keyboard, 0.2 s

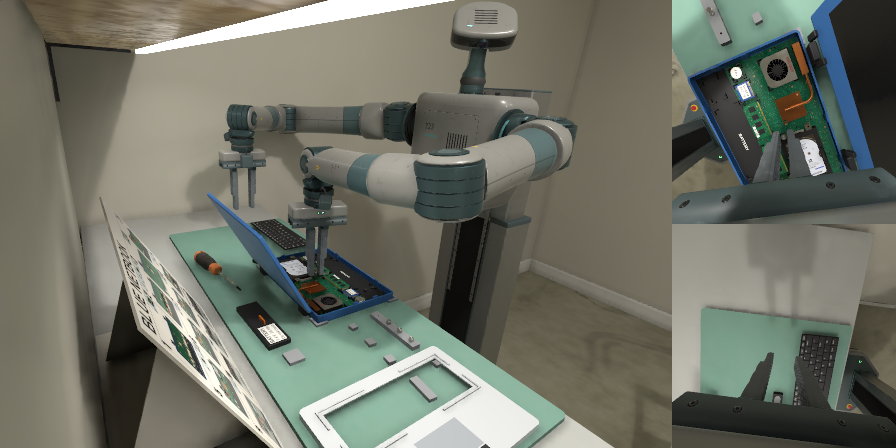R -264 361 1133, 0 100 0, 85 0 53, 38. L -26 420 835, 0 100 0, -94 0 -35, 13. Base. Camera 462, 2 34 94, 100 -6 0

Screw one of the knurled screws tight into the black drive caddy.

L> q24
